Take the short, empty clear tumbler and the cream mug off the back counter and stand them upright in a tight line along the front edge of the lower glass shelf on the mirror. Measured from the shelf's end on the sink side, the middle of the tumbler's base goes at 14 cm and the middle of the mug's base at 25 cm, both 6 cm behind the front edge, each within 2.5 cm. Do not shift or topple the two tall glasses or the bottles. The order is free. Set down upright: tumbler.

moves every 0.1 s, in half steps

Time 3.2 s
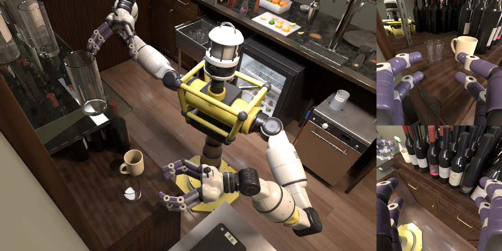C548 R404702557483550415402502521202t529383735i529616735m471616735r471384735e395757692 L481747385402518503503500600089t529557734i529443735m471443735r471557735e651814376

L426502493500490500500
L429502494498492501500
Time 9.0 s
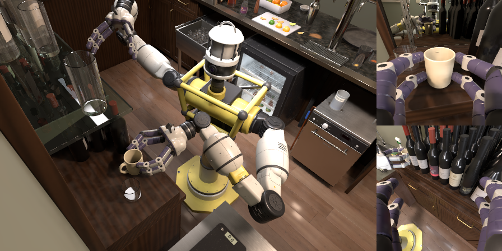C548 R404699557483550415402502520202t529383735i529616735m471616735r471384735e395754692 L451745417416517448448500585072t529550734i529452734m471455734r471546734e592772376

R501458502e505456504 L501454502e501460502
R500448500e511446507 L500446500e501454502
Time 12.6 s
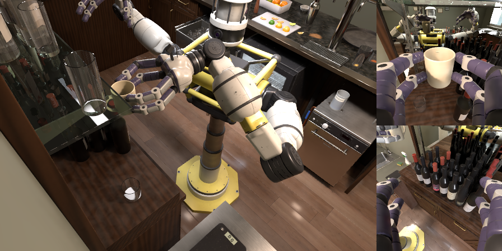C548 R404654557483550415402502521202t529383735i529616735m471616735r471384735e396708693 L453650420415519451450500587072t529550734i529452734m471455734r471546734e589697385

L510388508e493446523
L508390509499502505500
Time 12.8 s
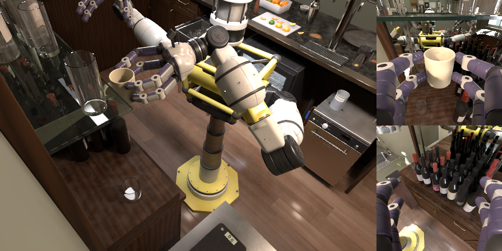C548 R404654557483550415402502521202t529383735i529616735m471616735r471384735e397708693 L454638421414519452452501588072t529550734i529452734m471455734r471546734e588691387

L508390509499502505500
L507384508498502504500
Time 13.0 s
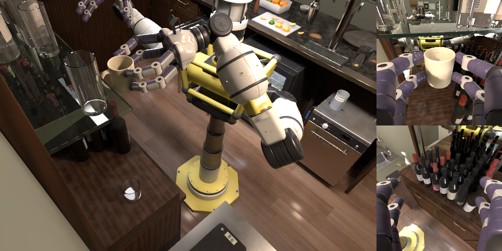C548 R404654557483550415402502521202t529383735i529616735m471616735r471384735e397708693 L454630422414519453452500588072t529550734i529452734m471455734r471546734e587684391

L505386504498502504500
L499388498
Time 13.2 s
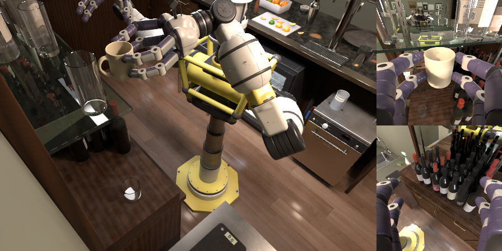C548 R404654557483550415402502521202t529383735i529616735m471616735r471384735e397708693 L455615422413519454453500588072t529550734i529452734m471455734r471546734e587677395

L491398494499502505500e487452536
L490420492e486468527
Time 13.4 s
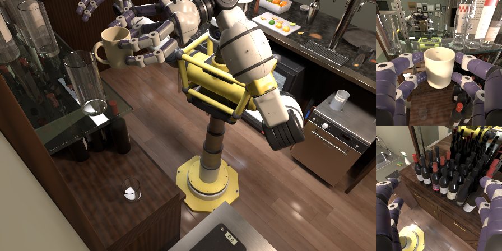C548 R404654557483550415402502521202t529383735i529616735m471616735r471384735e397708693 L455606422413519454454500589072t529550734i529452734m471455734r471546734e585670400

L492446491
L496470493
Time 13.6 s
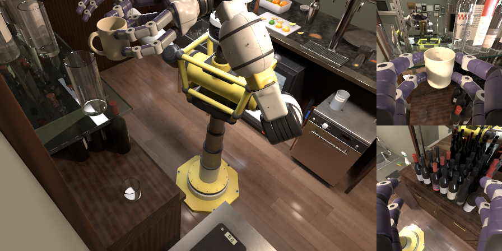C548 R404654557483550415402502521202t529383735i529616735m471616735r471384735e397708693 L453597421413519455454500589072t529550734i529452734m471455734r471546734e584667402

hold
hold
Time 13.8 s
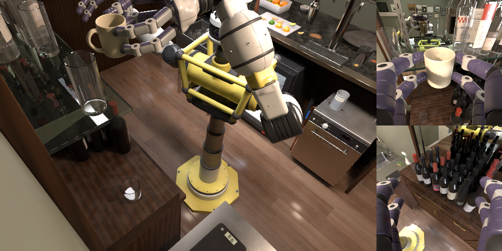C548 R404654557483550415402502520202t529383735i529616735m471616735r471384735e396708693 L453596421413518455454500589072t529550734i529452734m471455734r471546734e584667403

hold
L483500491
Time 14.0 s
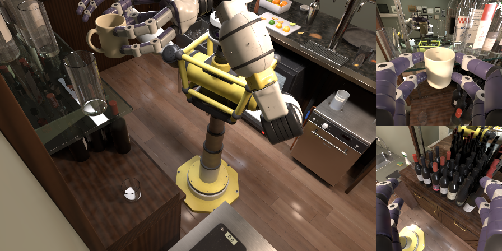C548 R404654557483550415402502520202t529383735i529616735m471616735r471384735e396708693 L453596421413517455454500589072t529550734i529452734m471455734r471546734e584668402

L464502480
L440504466
